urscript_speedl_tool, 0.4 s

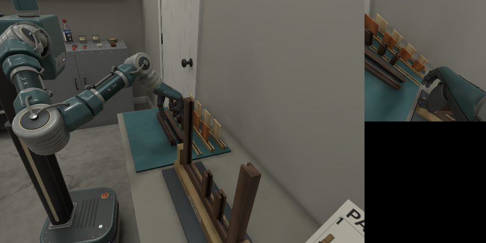R -36 389 708, 4 99 -9, 94 -1 34, 33, tips 15 22 124, 24 71 125, 6 71 126, -10 40 66, -21 39 60. Base. Camera 571, 1 51 86, 100 -1 0

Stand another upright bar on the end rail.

speedl(in_tool([0.181, 0.141, 0.031, 0.00, 0.14, 0.02]), a=5)
rq_move(166)
set_thumb([0.000, 0.000, 0.000])
set_index([0.000, 0.000, 0.000])
set_middle([0.000, 0.000, 0.000])
set_ring([0.000, 0.000, 0.000])
set_little([0.000, 0.000, 0.000])
set_base([0.000, 0.000, 0.000])
